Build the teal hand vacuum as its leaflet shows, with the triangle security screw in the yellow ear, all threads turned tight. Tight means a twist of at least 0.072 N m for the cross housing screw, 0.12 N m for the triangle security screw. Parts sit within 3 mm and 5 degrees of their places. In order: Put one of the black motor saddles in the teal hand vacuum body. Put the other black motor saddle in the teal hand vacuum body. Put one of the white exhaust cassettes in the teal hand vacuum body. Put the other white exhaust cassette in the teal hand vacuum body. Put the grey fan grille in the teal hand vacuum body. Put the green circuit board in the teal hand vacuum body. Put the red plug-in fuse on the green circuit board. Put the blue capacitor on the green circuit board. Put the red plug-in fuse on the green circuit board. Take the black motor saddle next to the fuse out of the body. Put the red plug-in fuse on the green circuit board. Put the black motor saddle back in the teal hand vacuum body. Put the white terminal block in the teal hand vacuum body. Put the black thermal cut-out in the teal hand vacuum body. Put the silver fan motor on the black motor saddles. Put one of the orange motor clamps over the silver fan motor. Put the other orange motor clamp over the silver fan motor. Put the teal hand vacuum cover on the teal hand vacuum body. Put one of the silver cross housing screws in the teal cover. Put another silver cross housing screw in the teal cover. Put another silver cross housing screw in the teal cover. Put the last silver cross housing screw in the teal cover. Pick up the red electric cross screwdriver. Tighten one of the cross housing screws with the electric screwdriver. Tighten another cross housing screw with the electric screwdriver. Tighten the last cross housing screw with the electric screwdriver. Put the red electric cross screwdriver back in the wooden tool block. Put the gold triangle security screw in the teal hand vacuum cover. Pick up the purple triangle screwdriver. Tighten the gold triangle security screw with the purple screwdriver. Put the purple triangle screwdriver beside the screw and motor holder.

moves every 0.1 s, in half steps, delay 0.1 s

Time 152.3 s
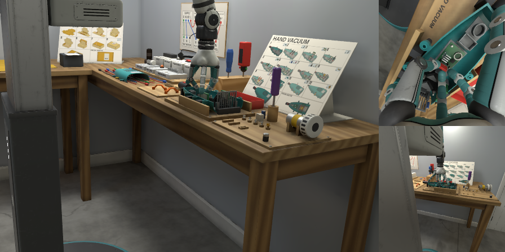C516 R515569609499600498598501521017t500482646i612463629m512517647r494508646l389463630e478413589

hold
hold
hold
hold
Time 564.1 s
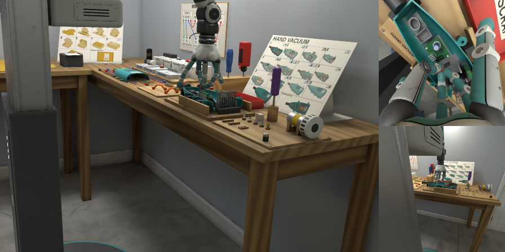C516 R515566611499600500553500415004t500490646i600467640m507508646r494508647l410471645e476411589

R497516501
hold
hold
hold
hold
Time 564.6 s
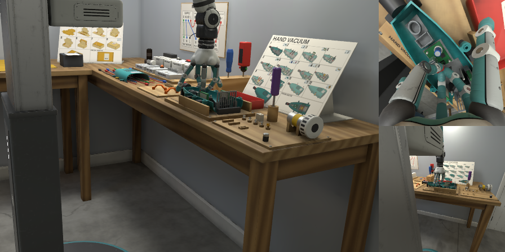C516 R515568611499600500553501415004t500490646i600467640m507508646r494508647l410471645e478413590

hold
R500498496
R501498494
hold
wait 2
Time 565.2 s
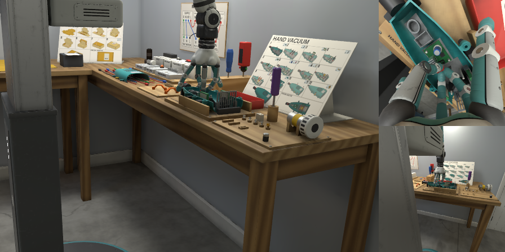C516 R515568611499600500553501415004t500490646i600467640m507508646r494508647l410471645e478413589

R498500499500498500500
R500504500
R500506500
R499504497
hold
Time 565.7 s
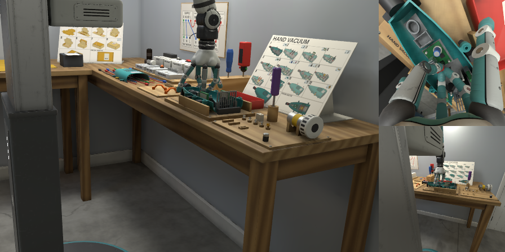C516 R515569611499600500554501416004t500490646i600467640m507508646r494508647l410471645e478414590

Rm494494496r506495496l501500500
hold
hold
hold
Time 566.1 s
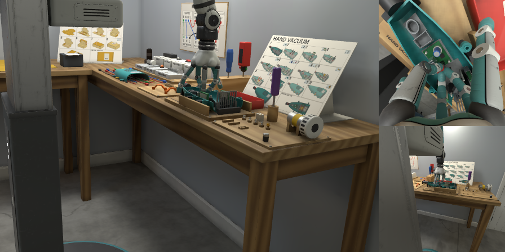C516 R515569611499600500554501416004t500490646i600467640m507508647r494508647l411471645e478414590

R499500497
R499502497
hold
R498502499
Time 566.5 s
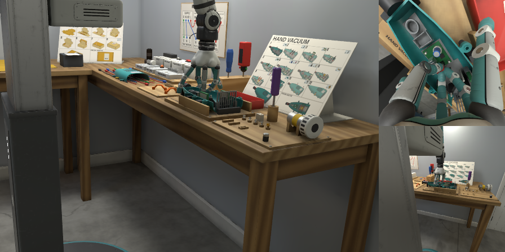C516 R515569611499600500554501416004t500491646i600467640m507508647r494508647l411471645e479414590

hold
hold
R498502496t499508496m493493495
hold
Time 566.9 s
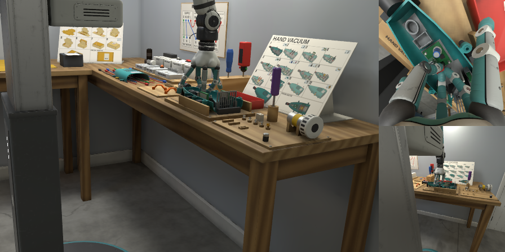C516 R515570611499600500554501416004t500491646i600467640m507508647r494508647l411471645e479414590

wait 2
Rt499513492i501500499m490488491r509490492l497499499
R498502499t499520486m486483485r512485487
R498504499t499521485m486482485r513484486l499500499
Rt499521485i502500499l501501500
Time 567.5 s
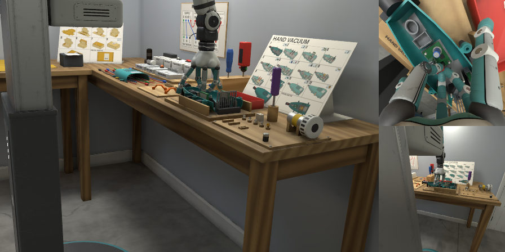C516 R515570611499600500554501416003t500492646i598468641m506508646r495508646l408470644e479414590

Rm486482485l502501501
R497504498t499520486i503499498
hold
hold
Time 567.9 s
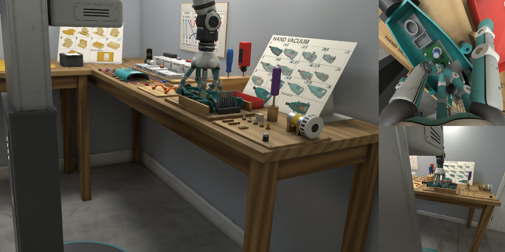C516 R515570611499600500554501416002t500492645i600468640m506508646r495508646l410471645e479415590

R498504496t499524481m483479481r515481483
R498506496t499535467m477471468r521472471l499499499
R495508497t499537463m476469464r522470467
R495508497t499536463l500499500
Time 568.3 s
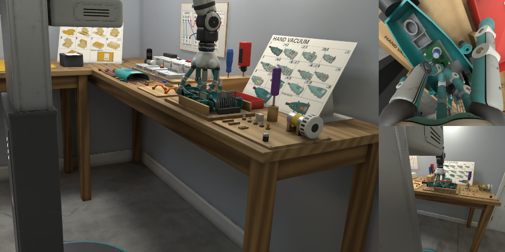C516 R515570611499600500554501416002t500493645i600468640m506508646r495508646l410471645e479415590

R495508497t499535464m476468463r522469466l501500500
R495510497t499535465
hold
Rt499534467
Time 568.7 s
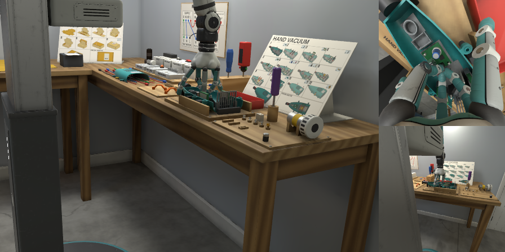C516 R516571611499600500554501416001t500494644i600468640m505508646r495508646l411471645e479415590

hold
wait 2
R490508496
hold
R490508496500500500500t499534467m476467461
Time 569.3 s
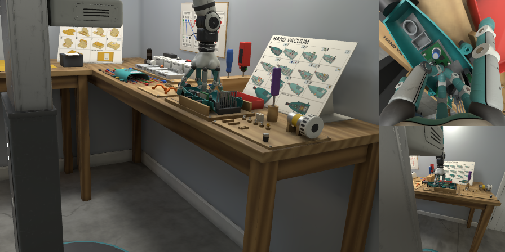C516 R515571611499600500553501416001t500494644i600468640m505508646r495508646l411471645e479415590

hold
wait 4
R490510496t499534468r522468465
R490512496
R489512495
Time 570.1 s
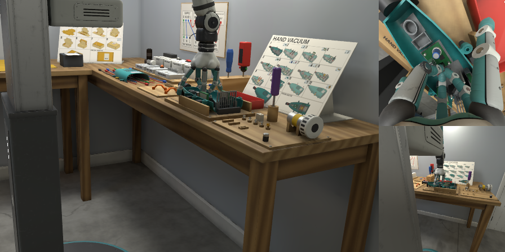C516 R515571611500600500553500415001t500494644i600468640m506508646r495508646l411471645e479415590

R488514497
R488516497
R486516496t500535464m478468465
hold
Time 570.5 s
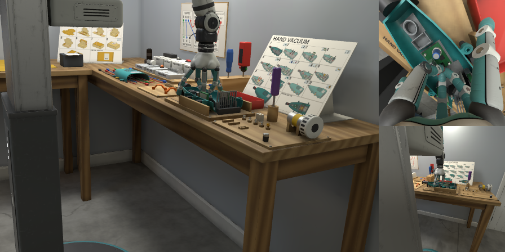C516 R515571611500600500553500415001t500494644i600468640m506508646r495508646l411471644e479415591

hold
hold
R486516496
R486518496
hold
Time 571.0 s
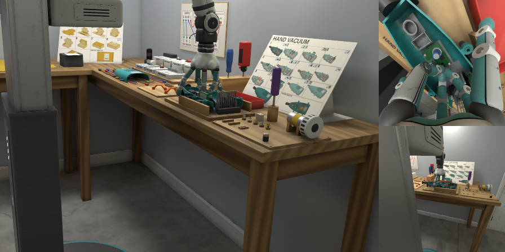C516 R515571611500600500553500415001t500494643i600468640m506509646r496509646l410471644e479415591

R484520495
hold
R484522495
hold
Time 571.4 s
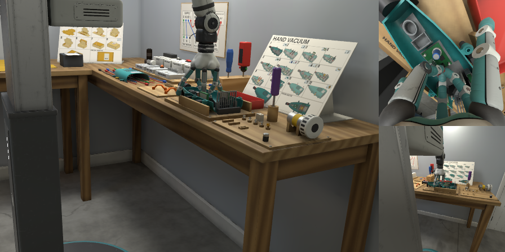C516 R515572611500600500553500415001t500495643i600468640m506509646r496509646l409470644e479415591

Rt500534466
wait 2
R482520496
R480520495
R479520496
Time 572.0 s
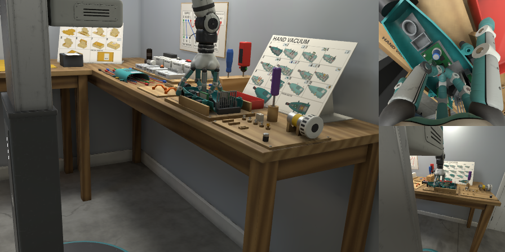C516 R515572611500600500553500415002t500496642i600468640m506510647r496509646l408470643e479416591

R479522496
R477524495
R477524495
hold
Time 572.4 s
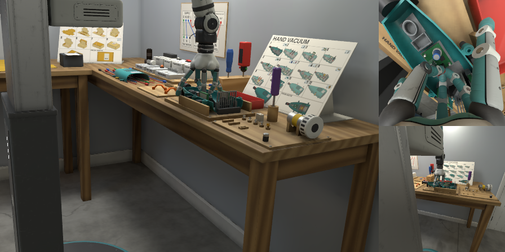C516 R515572611500600500553500415002t500496642i600468640m506510647r496510646l408470643e479416591

R477524495t500532468m477466464l503501502
hold
hold
hold
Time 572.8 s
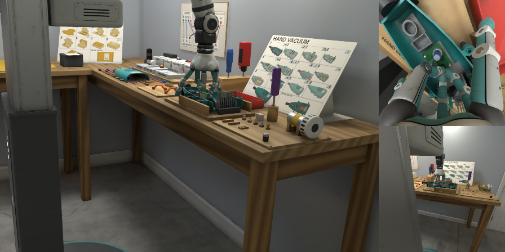C516 R515572611500600500553500415002t500498641i600468640m506511647r496511647l407470643e479416591

R481518493
R485516493
R487512494
R489508495
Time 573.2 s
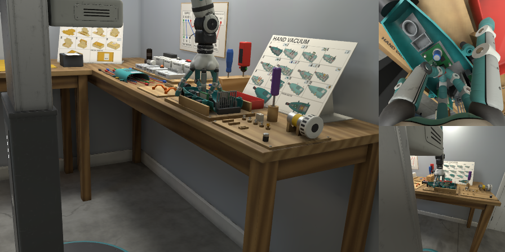C516 R515572611500600500553500416002t500498640i600468640m505511647r496511647l407470643e479416591

R491504495
R493502496
R494500499t500529471r522465463
R496496500
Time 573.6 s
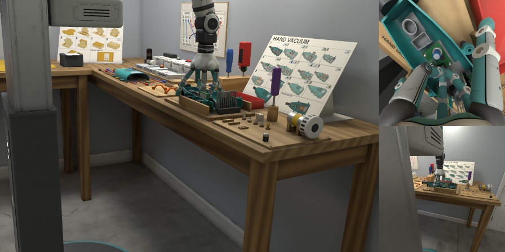C516 R515572611500600500553500415002t500499640i600468640m505512647r495511648l408470644e479415591

R496496500
R496498500
hold
hold
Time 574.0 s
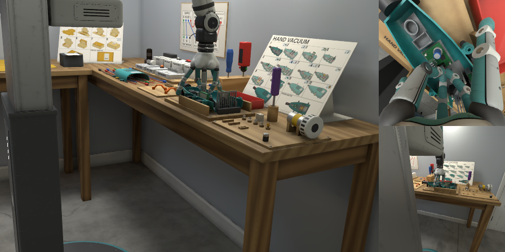C516 R515571611499600500554500416002t500499640i600468640m505512648r495512648l410471645e479415590

R499500497
hold
Rt500527474i499500500m478466465r521466465
R499498497t500523480i499500501m480469471r519469471l502500501
R501498498t500519485m483473476r517472476
R501498498t500515490i496501502m485476481r514476481l502501501
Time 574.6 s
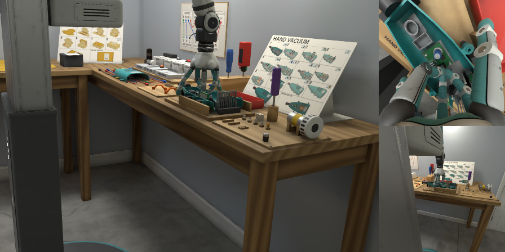C516 R515571611499600500554501416002t500498641i599468640m505512648r495511648l411471645e479415590

R501496498t500512493i498501501m487479485r512479484
Rt500510493m488481486r512480485
R499498497t500510493i498501501m489482487r511482486l499500500
Rt500510493i497501502r511482487
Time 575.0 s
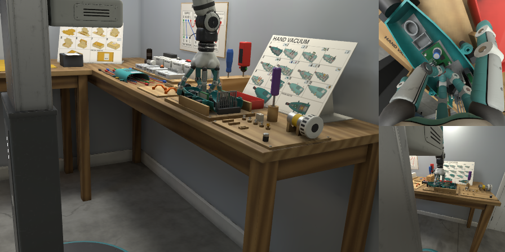C516 R515571611499600500553501416003t500496642i596469642m506511648r495511648l412472646e479415590

Rt500509494m490484488r510483488
Ri497501501m490484489
Rt500509495i499500500r510484489
Rm491485490r509485489
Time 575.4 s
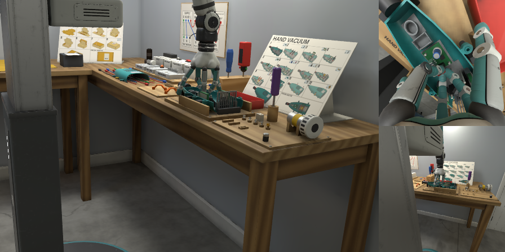C516 R515571611499600500553501416004t500496642i592470644m506511648r495511648l411471646e479415590

R499494497i498501501
R499490497i497501501m491486490
R498486499r509486490
R498482499t500510493i497501501
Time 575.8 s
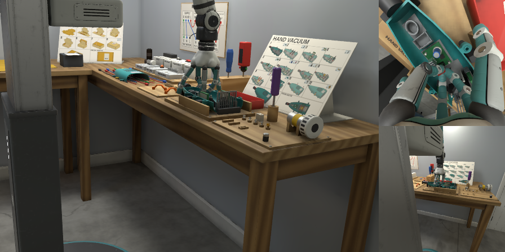C516 R515569611499600500553501416004t500495643i590471645m506511648r494511648l411471646e478413590

R499476497
R500472496
R503464495
R509458489
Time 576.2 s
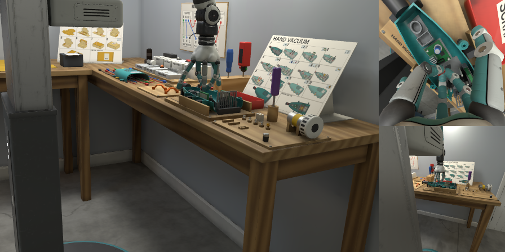C516 R515563611499600500554501416004t500495643i589471645m506511648r494511648l411471646e475409588

R523458467
R536464445498500499500m491487491
R541474429497502498500
R541482422495502497500
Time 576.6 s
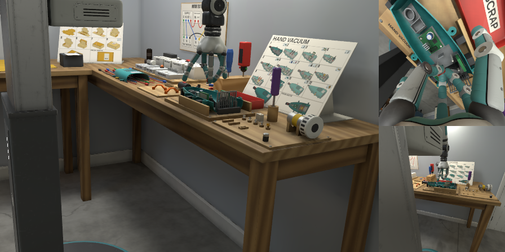C516 R522555601500600499553499415004t500495643i589471645m506511648r494511648l411471646e475405580

R537486417495500497500
R534492415495500497500
R532498414496500495500
R532502414496500495500t500511493
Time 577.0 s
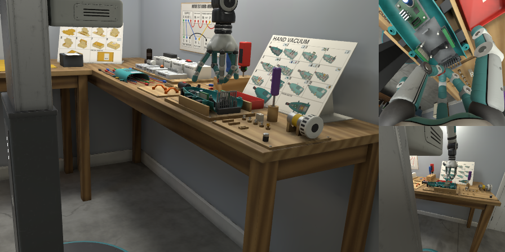C516 R530554582502600496553495415004t500495643i589471645m506511648r494511648l411471646e477404571

R530504413495500497500
R529506415495502497500
R527508414493502496500
R527512414493500496500
